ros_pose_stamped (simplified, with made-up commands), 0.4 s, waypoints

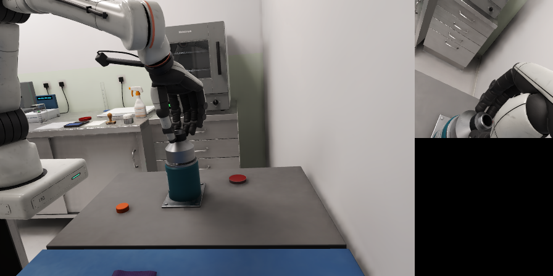R 601 5 190, 0 4 -100, 12 99 4, 32, tips 22 40 176, 31 92 178, 6 94 178, -17 87 173, -39 90 155. Base. Camera 823 -668 370, -19 94 -28, 98 18 -8
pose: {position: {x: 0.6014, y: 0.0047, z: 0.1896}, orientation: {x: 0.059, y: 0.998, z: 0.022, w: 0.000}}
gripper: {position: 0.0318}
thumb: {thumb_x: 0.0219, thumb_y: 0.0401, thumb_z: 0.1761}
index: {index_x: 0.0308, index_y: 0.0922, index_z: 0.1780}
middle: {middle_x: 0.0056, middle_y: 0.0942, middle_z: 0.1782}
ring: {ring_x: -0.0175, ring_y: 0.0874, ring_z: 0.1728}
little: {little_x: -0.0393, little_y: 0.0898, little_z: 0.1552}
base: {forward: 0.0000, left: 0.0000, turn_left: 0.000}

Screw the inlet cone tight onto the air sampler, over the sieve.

pose: {position: {x: 0.6033, y: 0.0056, z: 0.1899}, orientation: {x: 0.392, y: 0.920, z: -0.001, w: -0.001}}
gripper: {position: 0.0170}
thumb: {thumb_x: 0.0229, thumb_y: 0.0610, thumb_z: 0.1701}
index: {index_x: 0.0293, index_y: 0.0799, index_z: 0.1743}
middle: {middle_x: 0.0058, middle_y: 0.0856, middle_z: 0.1753}
base: {forward: 0.0004, left: 0.0001, turn_left: 0.000}
